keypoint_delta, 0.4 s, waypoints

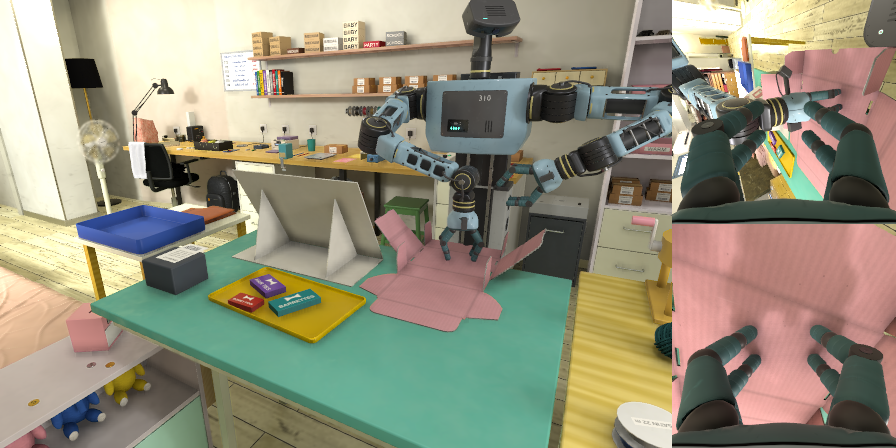R 345 475 1105, 0 100 0, 98 0 -18, 54, tips 19 -35 131, 19 35 131, -19 35 131, -19 -35 131. L 455 286 1086, -74 50 44, 43 87 -25, 41, tips 19 28 131, 19 -29 131, -19 -29 131, -19 29 131. Base. Camera 493, -1 32 95, 100 3 0

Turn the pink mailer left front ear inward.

R480506473507501499498500501t500502500i500498501m500501500r500500500 L508520529498492504510521497t500490500i500508500m500508500r500492500 B500499500
